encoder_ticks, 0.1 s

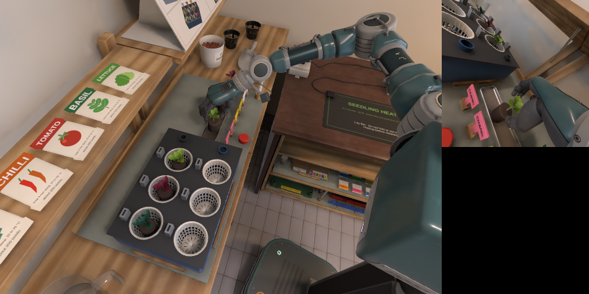R joints 86 65 -108 98 112 -21 -40, 573 -203 89, 22 13 -97, 60 76 24, 46, tips 15 16 124, 24 77 125, 6 77 125, -10 41 66, -22 39 60. Torso joints 688. Base. Camera 277 320 731, 26 -53 -81, -87 -50 5
3030,2790,820,3168,3318,1811,1598,46,15,16,124,24,77,125,6,77,125,-10,41,66,-22,39,60,688,0,0,2048

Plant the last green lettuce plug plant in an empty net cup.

3030,2790,820,3168,3318,1811,1598,25,15,28,124,24,65,125,6,65,125,-10,41,66,-21,39,60,688,0,0,2048
